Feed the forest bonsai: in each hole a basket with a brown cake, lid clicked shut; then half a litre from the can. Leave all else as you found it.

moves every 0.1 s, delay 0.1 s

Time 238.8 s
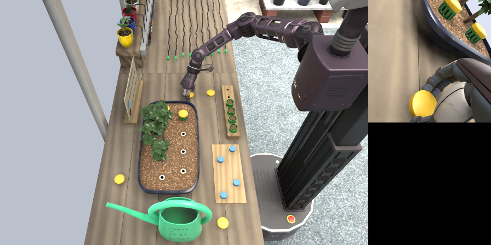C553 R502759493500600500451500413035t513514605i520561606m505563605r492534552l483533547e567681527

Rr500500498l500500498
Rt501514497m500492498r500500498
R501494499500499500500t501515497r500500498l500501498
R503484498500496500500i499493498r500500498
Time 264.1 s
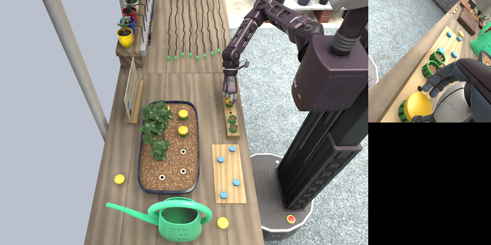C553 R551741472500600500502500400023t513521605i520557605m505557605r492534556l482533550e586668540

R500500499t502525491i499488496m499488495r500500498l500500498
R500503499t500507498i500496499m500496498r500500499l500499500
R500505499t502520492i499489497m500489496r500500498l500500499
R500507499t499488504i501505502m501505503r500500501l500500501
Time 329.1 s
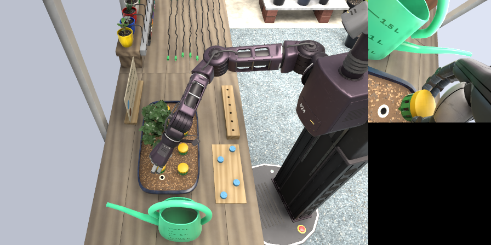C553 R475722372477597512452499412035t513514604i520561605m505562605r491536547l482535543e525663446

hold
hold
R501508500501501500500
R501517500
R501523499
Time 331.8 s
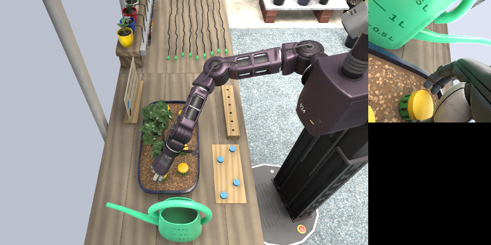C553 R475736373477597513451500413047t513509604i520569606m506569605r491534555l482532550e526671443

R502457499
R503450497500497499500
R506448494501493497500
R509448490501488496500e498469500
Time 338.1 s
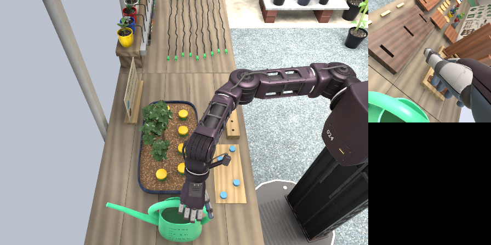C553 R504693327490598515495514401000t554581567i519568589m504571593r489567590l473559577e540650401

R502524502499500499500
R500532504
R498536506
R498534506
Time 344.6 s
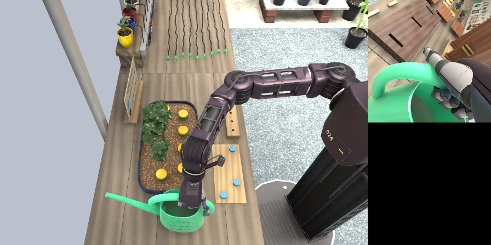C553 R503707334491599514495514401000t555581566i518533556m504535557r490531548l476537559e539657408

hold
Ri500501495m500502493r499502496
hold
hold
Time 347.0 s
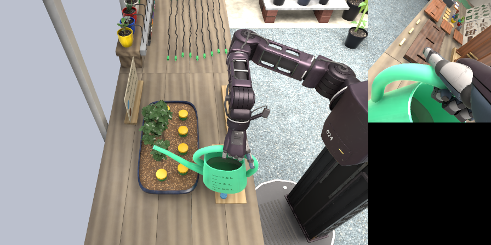C553 R542691366505600507486508401000t555580567i518532555m504531548r490530546l476536558e550648452

R526508525498503497500e520507531
R523509527498503497500e523508532
R519510531498503497500e527510532
R514509533498503497500r499502496e531508533
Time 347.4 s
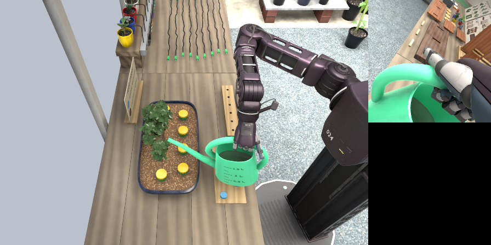C553 R550695376509599504482506402000t555580567i518532555m504531548r490530546l476536558e559652465

R510510534498504497500e534507532
R507510533499504497500
R506510529499503497500i500501495r500502496l500500497
R506509524499502498500
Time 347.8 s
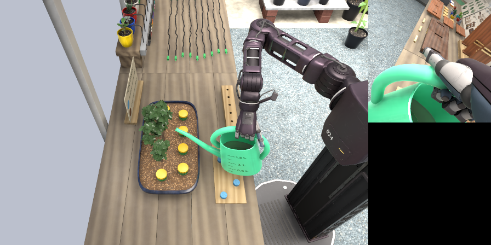C553 R553701390515599501477504403000t555580567i518532555m504531548r490530545l476536558e572656477

R506506516499501499500r500502496
R505503510499501499500l500499497
R504500504
Ri500501495r500502496
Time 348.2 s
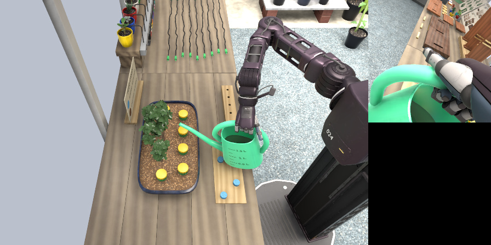C553 R555705397518598498476502403000t555580567i518532555m504530548r490529545l476535557e578657481

hold
hold
hold
R501496499500500500500r499502496
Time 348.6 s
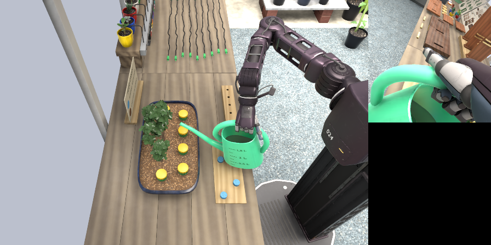C553 R555705397518598498476502403000t555580567i518532555m504530548r490529544l476535557e578657481

R500497498500500499500
R500499498500500498500
R499501498499500498500
R498499498498500497500
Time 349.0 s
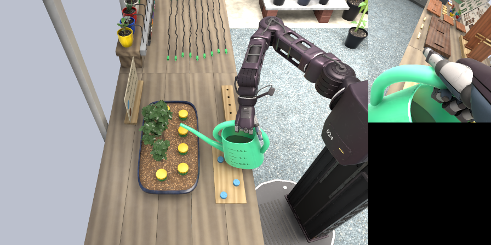C553 R555706396521598497476502403000t555580567i518532555m504530548r490529544l476535556e577657481

R498498498498500496500
R497498499498500496500
R497500499499500496500
R497499499499500496500
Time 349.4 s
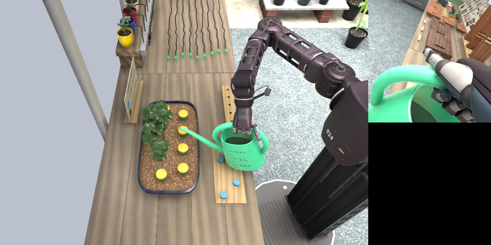C553 R554707396526596494476501403000t555580567i518532555m504530548r490529544l476535556e576658480

R498498498498500496500
R497496498498500496500r500502496
R498495499499500497500l500500497
R498495499499500498500
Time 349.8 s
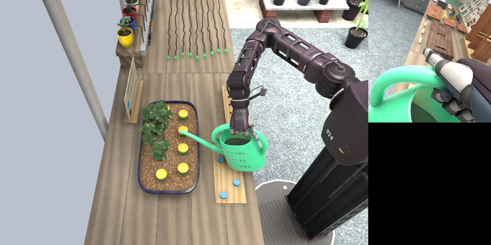C553 R553707396532595492476500403000t555580567i518532555m504530548r490529544l476535556e575658479

hold
R500496499500500499500
Rl500500497
hold
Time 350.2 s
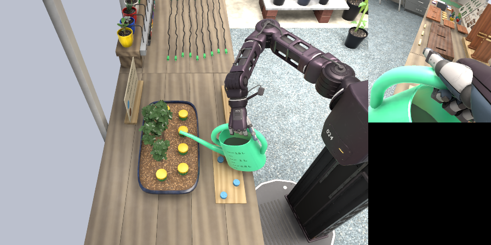C553 R552707396533594492476500403000t555580567i518532555m504530547r490529543l477534556e574658479

hold
R500496500500500498500
R499496500499500497500l500500497
R499496500498500497500
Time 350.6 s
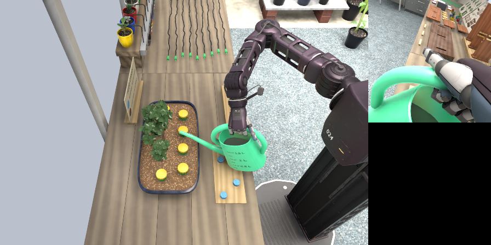C553 R552707396535593491476500403000t555580567i518532555m504530547r490529543l477534555e574658479

R499496499499500497500
R499496499499500498500r499502496
R500497499
Rl500500497
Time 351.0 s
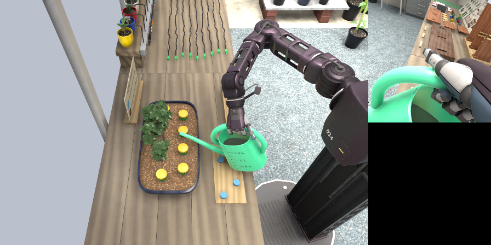C553 R551707396538592489476499403000t555580567i518532555m504530547r490529543l477534555e574659478

R502497499
hold
R502496499499500499500
R502496499
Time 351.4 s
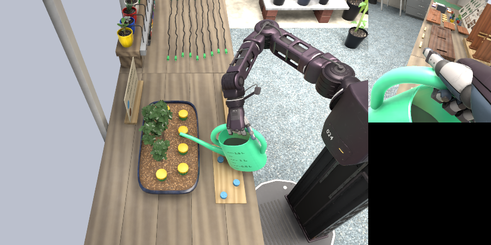C553 R552707396538592489476498403000t555580567i518531555m504530547r490529543l477534555e574659479

Rl500500497
hold
R501497499
hold
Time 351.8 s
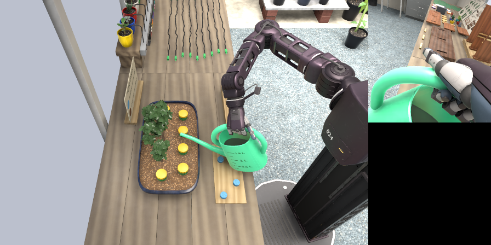C553 R552707396538592488476498403000t555580567i518531555m504530547r490529543l477534555e574659479

hold
hold
hold
hold
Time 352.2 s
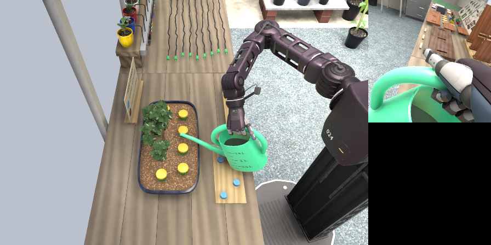C553 R552707396538592488476498403000t555580567i518531555m504530547r490529543l477533555e574659479

hold
hold
hold
hold
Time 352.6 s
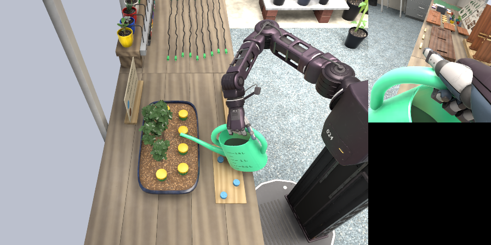C553 R552707396538592488476498403000t555580567i518531555m504530547r490529543l477533555e574659479

hold
hold
hold
hold
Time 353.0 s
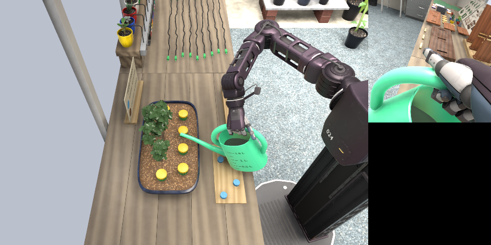C553 R552707396538592488476498403000t555580567i518531555m504530547r490529543l477533555e574659479

hold
hold
hold
hold
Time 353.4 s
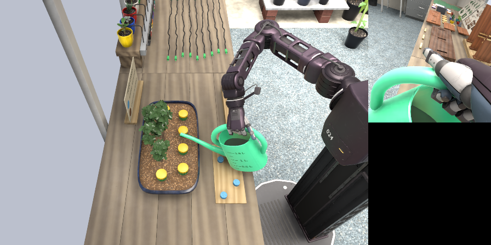C553 R552707396538592488476498403000t555580567i518531555m504530547r490529543l477533555e574659479

R500496499
hold
hold
hold
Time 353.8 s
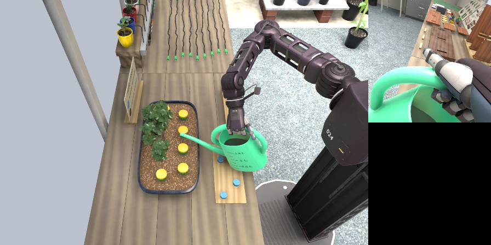C553 R551707396538592488476498403000t555580567i518531555m504530547r490529543l477533555e574659479

hold
hold
R501496500500500499500
hold
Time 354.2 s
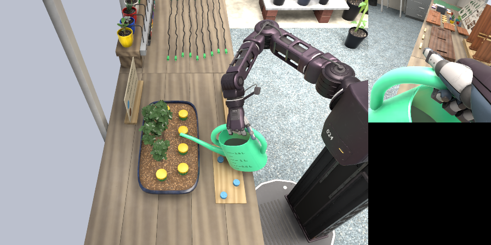C553 R551707396538592488476498403000t555580567i518531555m504530547r490529543l477533555e574659479

hold
hold
hold
hold
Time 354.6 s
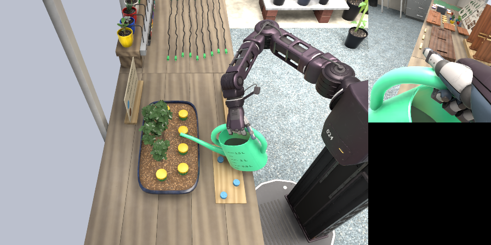C553 R551707396539591488476498403000t555580567i518531555m504530547r490529543l477533555e574659479

hold
hold
hold
hold
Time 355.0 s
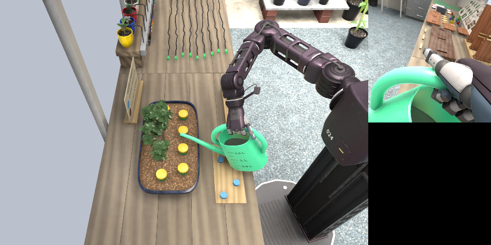C553 R551707396539591488476498403000t555580567i518531555m504530547r490529543l477533555e574659479

hold
hold
hold
hold
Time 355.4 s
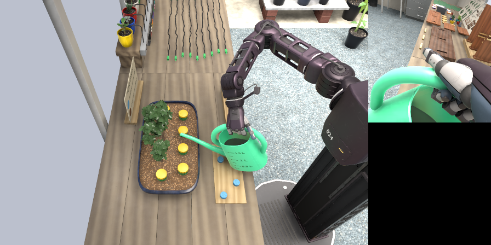C553 R551707396539591488476498403000t555580567i518531555m504530547r490529543l477533555e574659479

hold
hold
hold
hold
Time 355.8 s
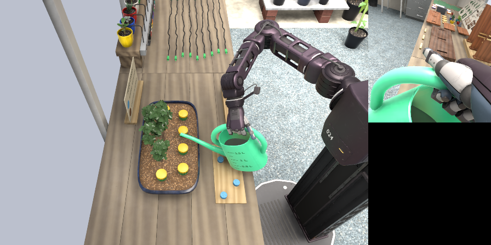C553 R551707396539591488476498403000t555580567i518531555m504530547r490529543l477533555e574659479

hold
hold
hold
hold
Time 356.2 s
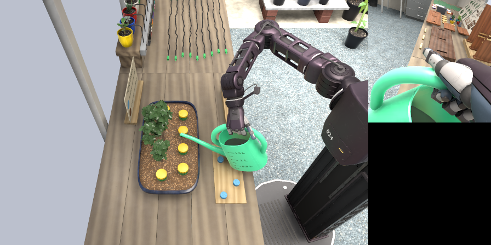C553 R551707396539591488476498403000t555580567i518531555m504530547r490529543l477533555e574659479

hold
hold
hold
hold
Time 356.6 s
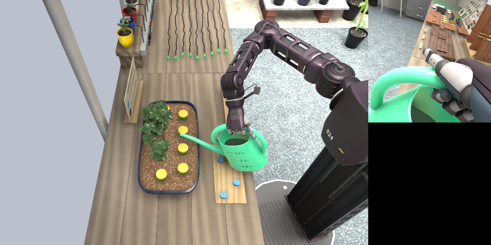C553 R551707396539591488476498403000t555580567i518531555m504530547r490529543l477533555e574659479

hold
R501496498499500500500
hold
hold
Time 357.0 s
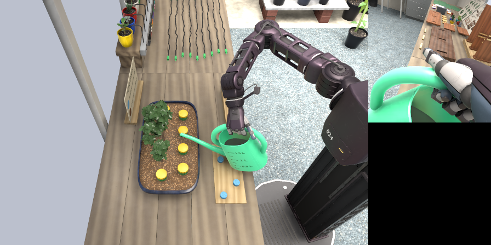C553 R551707396539591487476497403000t555580567i518531555m504530547r490529543l477533555e574659479

Rl500500497
hold
R501497499
hold
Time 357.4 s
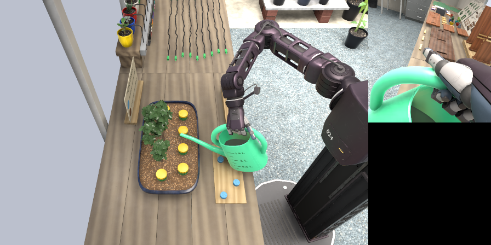C553 R551707396539591487476497403000t555580567i518531555m504530547r490529543l477533555e574659479

hold
hold
R501496499499501500500
hold
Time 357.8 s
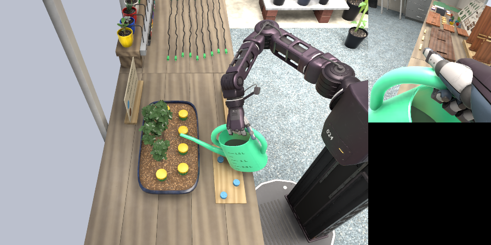C553 R551707395539591487476497403000t555580567i518531555m504530547r490529543l477533554e574659479

R501496499500500499500
hold
R500497499
hold
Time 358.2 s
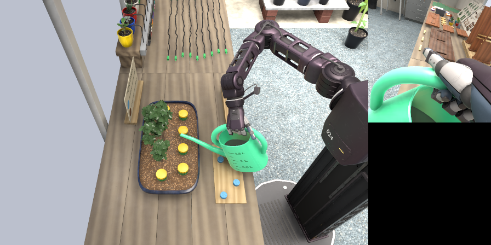C553 R551707395539591487476496403000t555580567i518531555m504530547r490529543l477533554e574659479

hold
hold
hold
hold
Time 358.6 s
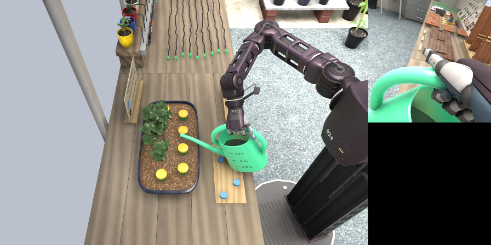C553 R551707395539591487476496403000t555580567i518531555m504530547r490529543l477533554e574659479

hold
hold
hold
hold
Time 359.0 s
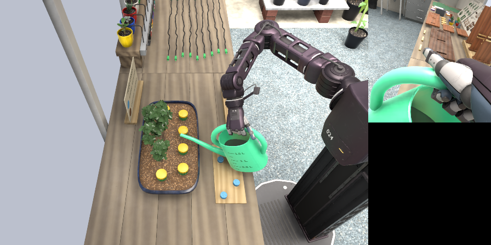C553 R551707395539591487476496403000t555580567i518531555m504530547r490529543l477533554e574659479

hold
hold
hold
hold
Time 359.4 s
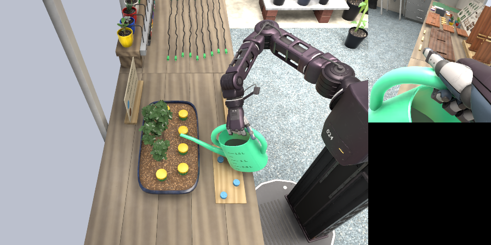C553 R551707395539591487476496403000t555580567i518531555m504530547r490529543l477533554e574659479

hold
hold
hold
hold
